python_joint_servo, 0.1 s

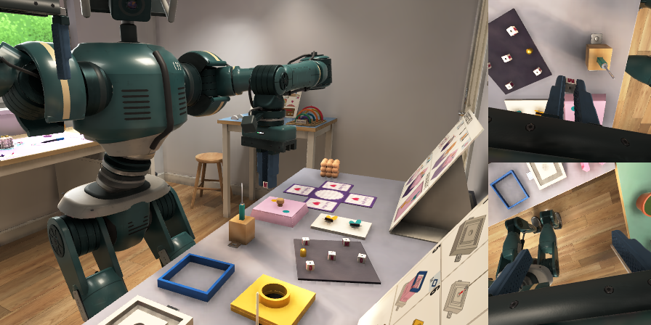R joints 22 128 12 121 -40 99 -149, 254 -330 1195, 0 0 -100, 0 -100 0, 110. L joints 97 31 -94 116 -85 86 -10, 376 77 968, 1 -1 -100, -100 8 -1, 14. Torso joints 382. Base. Camera 780 -523 1199, -59 76 -26, 79 62 0
right.servo_j([0.386, 2.232, 0.201, 2.110, -0.705, 1.722, -2.599])
right.gripper.move(0.110)
left.servo_j([1.701, 0.550, -1.646, 2.025, -1.487, 1.508, -0.179])
left.gripper.move(0.014)
torso.move(0.382)
base.move(0.000, 0.000, 0.000)

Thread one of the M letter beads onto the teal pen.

left.servo_j([1.726, 0.553, -1.626, 2.160, -1.455, 1.522, 0.083])
left.gripper.move(0.010)
